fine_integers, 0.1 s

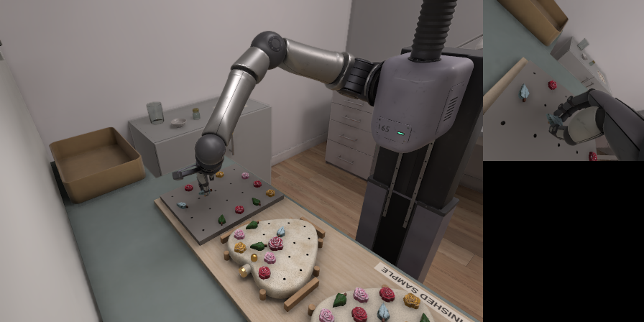R 521 -295 93, 0 0 -100, -32 -95 0, 12, tips 13 27 104, 20 50 105, 5 53 105, -8 34 49. Base. Camera 808 309 569, -49 -71 -51, -81 59 -5
52090,-29530,9318,-30992,5111,48,1164,1254,2715,10423,1984,5021,10501,521,5256,10490,-828,3428,4893,0,0,0

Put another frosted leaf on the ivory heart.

52182,-23793,9724,-31343,1980,63,0,1354,3815,10123,1884,4521,10401,514,4658,10289,-828,3528,4693,18,-3,-1
